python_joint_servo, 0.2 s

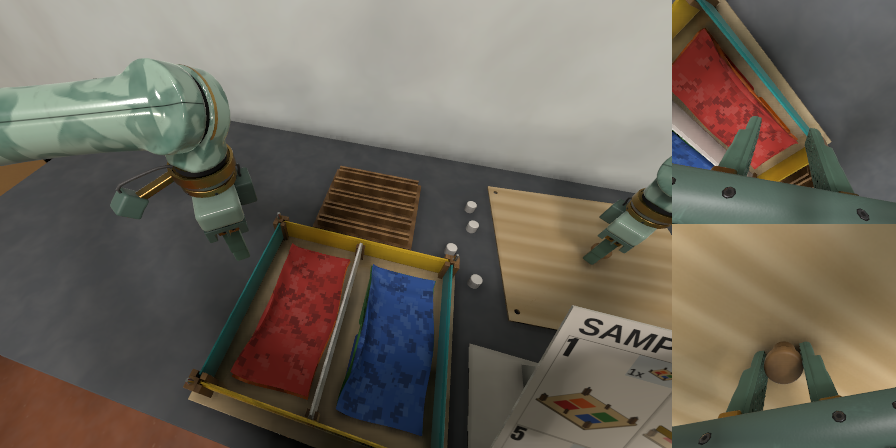R joints 97 69 -115 75 117 -76 -7, 475 -535 22, 0 -1 -100, -54 84 -1, 33. L joints 99 41 -90 121 126 -110 49, 412 149 165, 1 0 -100, 92 39 1, 46. Torso joints 291. Base. Head 0 52. Camera 160 0 519, 62 0 -79, 0 -100 0
right.servo_j([1.696, 1.206, -2.001, 1.307, 2.048, -1.327, -0.116])
right.gripper.move(0.033)
left.servo_j([1.735, 0.723, -1.563, 2.117, 2.194, -1.925, 0.850])
left.gripper.move(0.046)
torso.move(0.291)
base.move(0.000, 0.000, 0.000)
head.move(-0.001, 0.906)

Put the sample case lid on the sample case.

right.servo_j([1.718, 1.218, -1.995, 1.324, 2.052, -1.358, -0.098])
right.gripper.move(0.023)
left.servo_j([1.735, 0.725, -1.563, 2.120, 2.193, -1.924, 0.850])
base.move(0.000, 0.000, 0.001)
